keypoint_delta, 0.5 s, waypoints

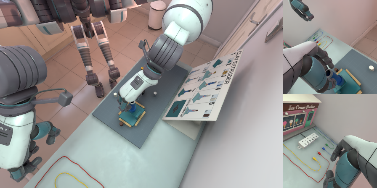R -246 430 37, 0 100 0, -38 0 -93, 18, tips 24 32 134, 26 85 135, 8 54 93. L -8 519 241, 1 100 1, 74 -1 67, 30, tips 21 -32 153, 33 -83 154, 9 -83 154. Camera 689, 5 88 47, 100 -6 0

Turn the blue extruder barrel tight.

R499500500503500503499500495t500500500i499500500m500500500 L499499502476500518523499480t500501500m500500500
